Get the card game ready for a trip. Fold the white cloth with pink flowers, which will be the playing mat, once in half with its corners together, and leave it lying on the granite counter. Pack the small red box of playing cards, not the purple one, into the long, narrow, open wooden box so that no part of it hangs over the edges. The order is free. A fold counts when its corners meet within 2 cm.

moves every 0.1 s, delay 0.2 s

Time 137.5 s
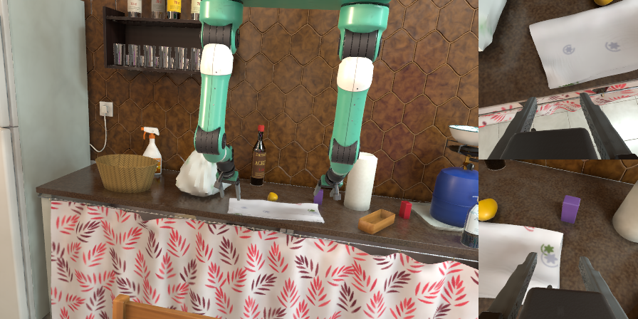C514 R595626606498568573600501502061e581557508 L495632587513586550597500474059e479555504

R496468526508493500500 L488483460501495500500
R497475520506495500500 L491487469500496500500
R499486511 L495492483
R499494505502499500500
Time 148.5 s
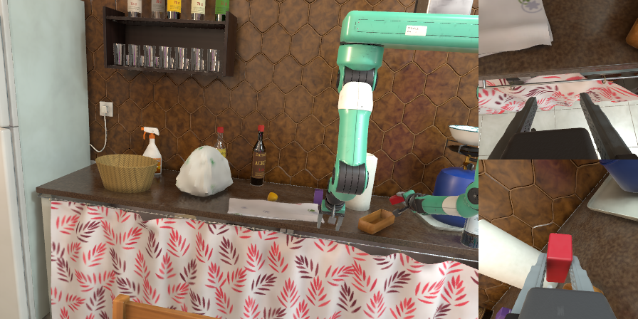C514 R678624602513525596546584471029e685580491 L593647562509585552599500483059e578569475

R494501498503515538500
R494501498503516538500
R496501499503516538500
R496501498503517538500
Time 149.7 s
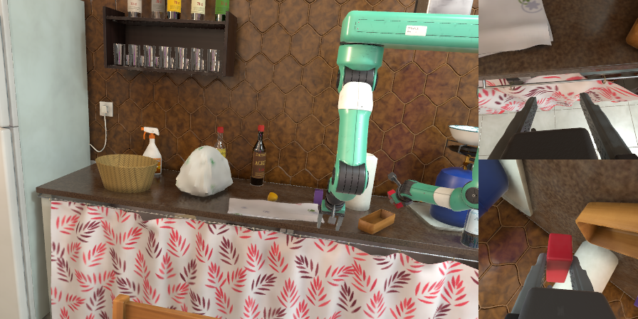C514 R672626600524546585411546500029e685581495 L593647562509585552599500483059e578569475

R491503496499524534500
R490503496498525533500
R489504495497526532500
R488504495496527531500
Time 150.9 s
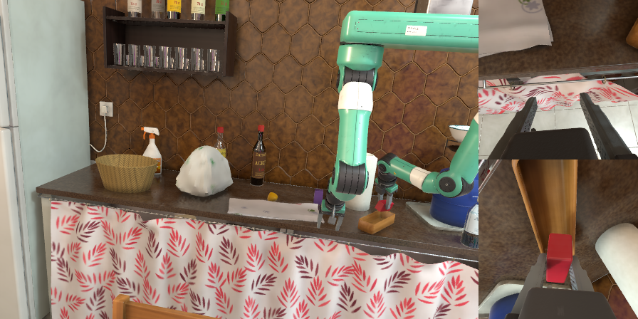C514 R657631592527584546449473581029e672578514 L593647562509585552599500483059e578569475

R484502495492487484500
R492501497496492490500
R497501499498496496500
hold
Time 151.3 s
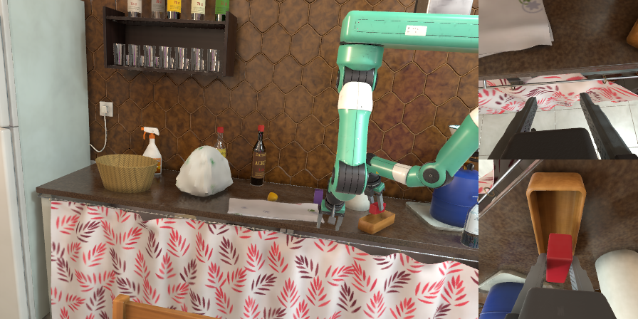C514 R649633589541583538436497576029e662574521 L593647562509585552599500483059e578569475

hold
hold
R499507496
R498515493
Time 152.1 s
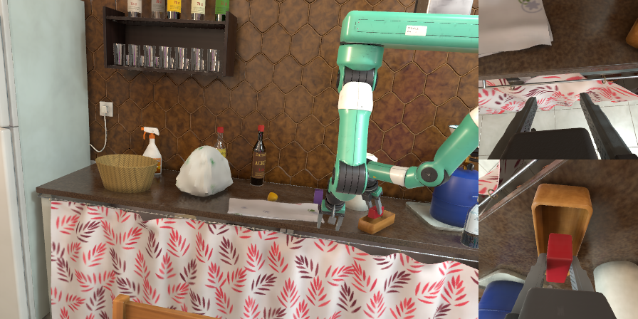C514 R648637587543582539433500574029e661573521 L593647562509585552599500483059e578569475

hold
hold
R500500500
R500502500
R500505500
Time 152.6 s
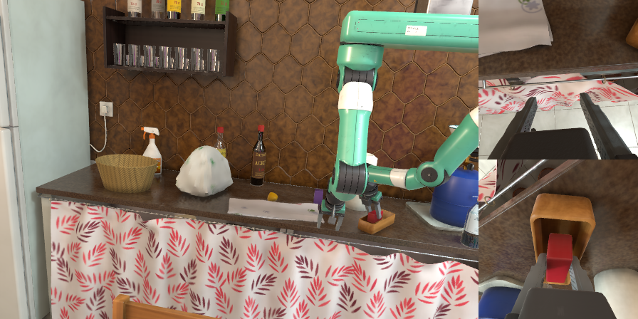C514 R648641587542582539432500574029e661573521 L593647562509585552599500483059e578569475

R500506500
R500506500
R500507500
R500507500
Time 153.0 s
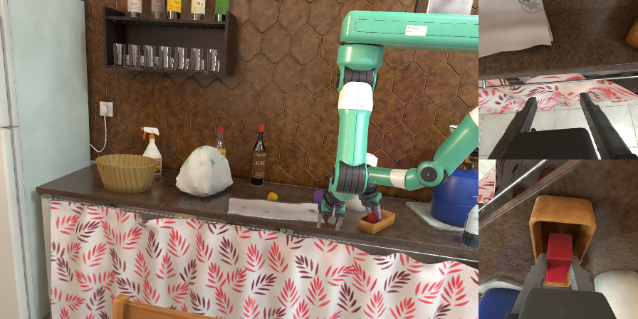C514 R648642587542582539432500574029e660573521 L593647562509585552599500483059e578569475

R500507500
R500506500
R500506500
R500507500
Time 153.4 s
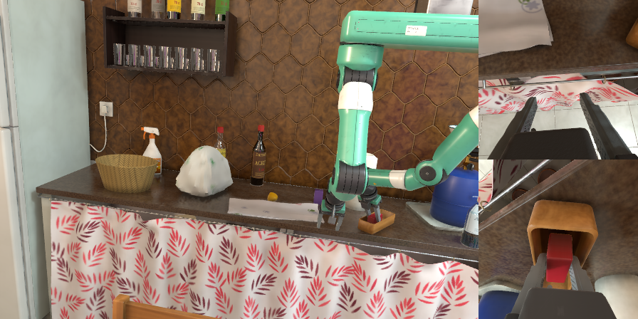C514 R648645587542582539432500574029e660573522 L593647562509585552599500483059e578569475

R499507500
R499507500
R500506500
R500500500
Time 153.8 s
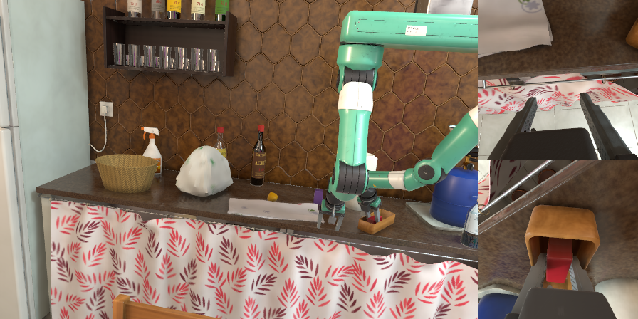C514 R648648587542582539432500574029e659572523 L593647562509585552599500483059e578569475

hold
hold
hold
hold
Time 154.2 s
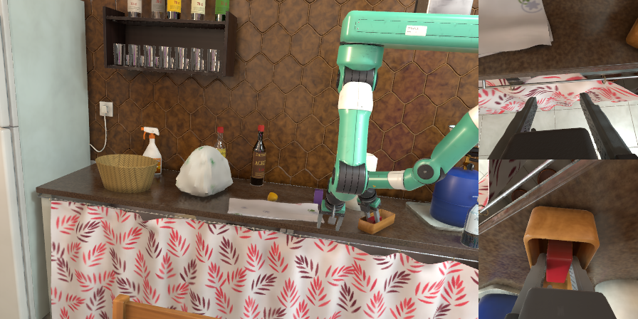C514 R647648587542582539432500574029e659572523 L593647562509585552599500483059e578569475

hold
R500500499500500500510
R500500499500500500504
hold
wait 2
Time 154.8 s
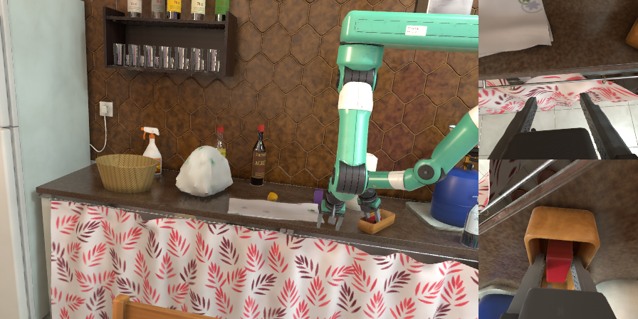C514 R648648587542582539432500574034e659572523 L593647562509585552599500483059e578569475

hold
R499493501
R499485501
R499474500501500499500
R499467499
R496463497
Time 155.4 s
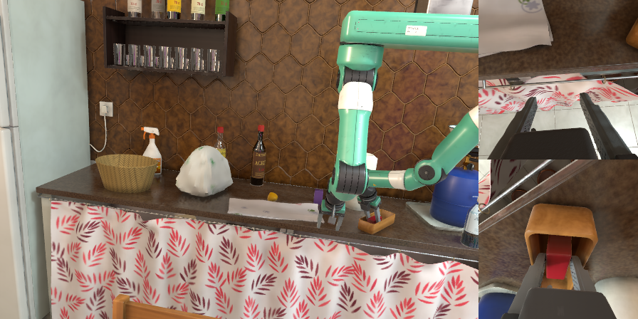C514 R647645587542582539432500573033e659572522 L593647562509585552599500483059e578569475

R494462495
R492462493
R491464491
R491470492
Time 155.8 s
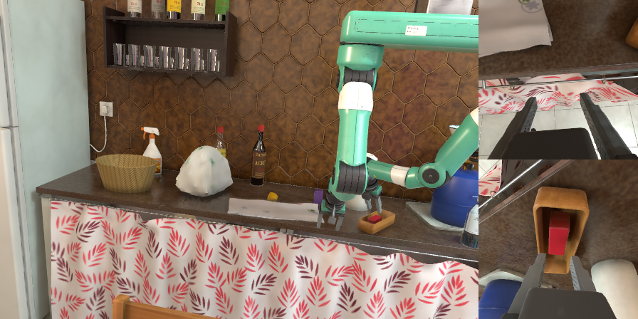C514 R646633586542582540432499573033e661574519 L593647562509585552599500483059e578569475

R493477494
R496487497
R499494499
hold
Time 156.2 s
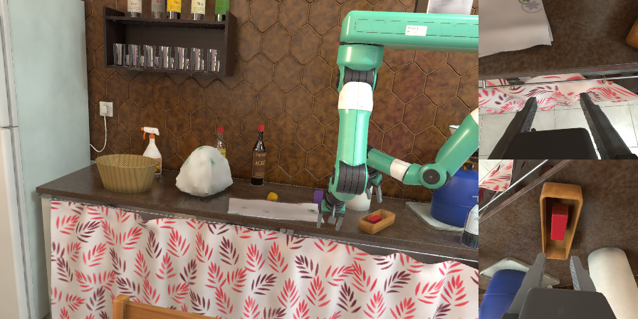C514 R643621583542582540432499573033e660574518 L593647562509585552599500483059e578569475

hold
hold
hold
hold
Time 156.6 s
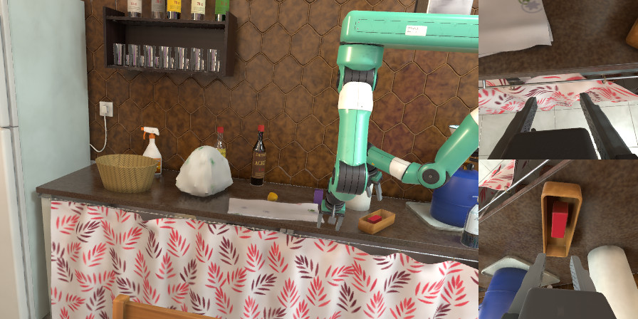C514 R643620583542581540432500573033e660574518 L593647562509585552599500483059e578569475

hold
hold
hold
hold
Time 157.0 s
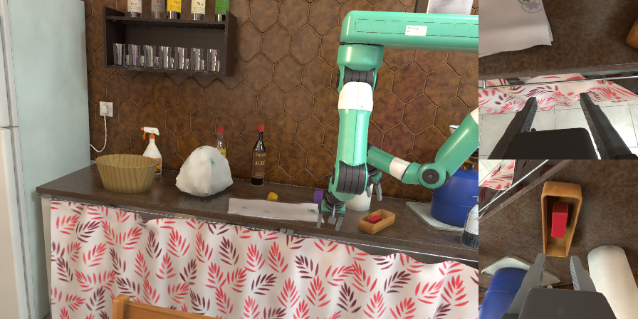C514 R643620583543581540432500574033e660574518 L593647562509585552599500483059e578569475

hold
hold
hold
hold
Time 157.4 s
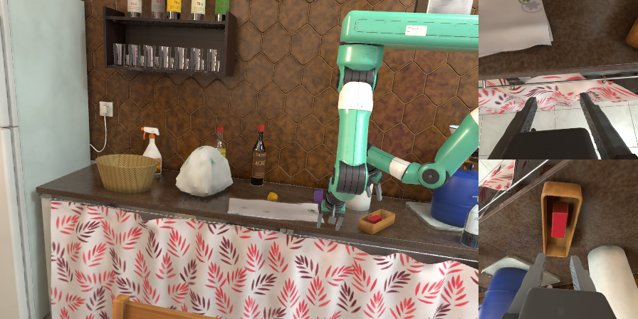C514 R643620583543581540432500574033e660574518 L593647562509585552599500483059e578569475

done
